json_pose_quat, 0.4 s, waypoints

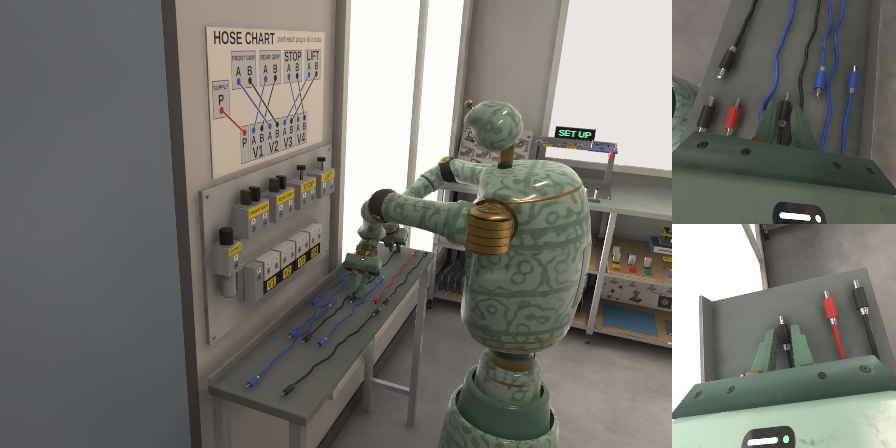R 493 -384 22, 2 -63 -77, -100 -3 0, 21. L 478 46 22, -2 64 -77, 100 3 0, 21. Base. Camera -85 1476 773, 38 -86 -32, -91 -41 3
{"right": {"position": [0.493, -0.384, 0.022], "rotation": [0.235, 0.676, -0.655, 0.241], "gripper": 0.021}, "left": {"position": [0.478, 0.046, 0.022], "rotation": [0.245, -0.655, -0.675, -0.236], "gripper": 0.021}, "base": [0.000, 0.000, 0.000]}

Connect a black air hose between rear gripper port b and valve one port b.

{"right": {"position": [0.493, -0.384, 0.015], "rotation": [0.235, 0.676, -0.655, 0.242]}, "left": {"position": [0.477, 0.046, 0.015]}}
